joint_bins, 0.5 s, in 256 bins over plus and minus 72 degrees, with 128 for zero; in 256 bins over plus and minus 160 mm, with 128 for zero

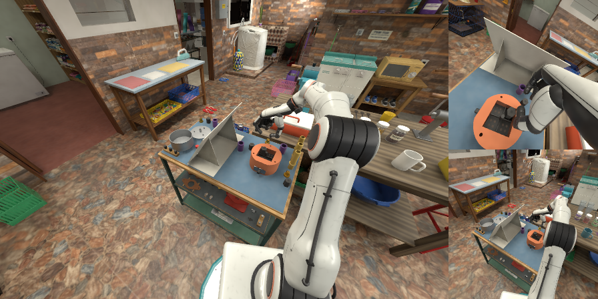R joints 11 34 70 10 94 -109, 681 22 205, -17 6 -98, 43 90 -2, 23, tips 24 36 155, 24 97 157, 9 62 106, -14 57 94, -30 56 85. Torso joints 420. Base. Camera 22 166 730, 70 9 -71, 13 -99 0

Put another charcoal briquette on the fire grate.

122 161 88 125 137 135 48 128 128 128 128 128 128 128 128 128 128 128 128 128 128 128 128 128 128 128
